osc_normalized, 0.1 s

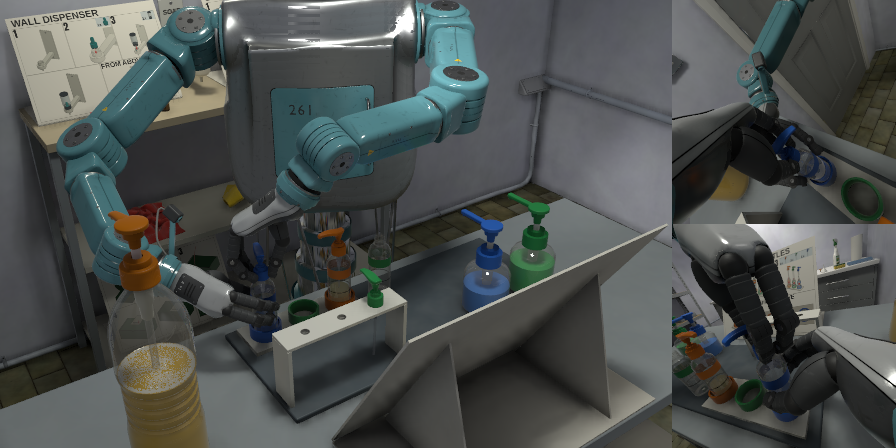R 538 -116 78, -41 73 -55, 87 50 1, 37, tips 15 20 124, 24 72 126, 7 72 125. L 536 -112 136, 0 1 -100, -7 100 1, 13, tips 14 -32 124, 24 -61 125, 5 -59 125. Base. Camera 1445 -40 707, -88 4 -48, 6 100 -2

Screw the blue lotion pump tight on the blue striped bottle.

[0.000, 0.000, 0.000, 0.000, 0.000, 0.000, 0.06, 0.000, 0.000, 0.000, 0.000, 0.000, 0.000, 0.000, 0.000, 0.000, 0.000, 0.001, -0.003, -0.002, 0.004, 0.236, 0.99, 0.000, 0.000, 0.000, 0.000, 0.000, 0.000, 0.000, 0.000, 0.000, 0.000, 0.000, 0.000]
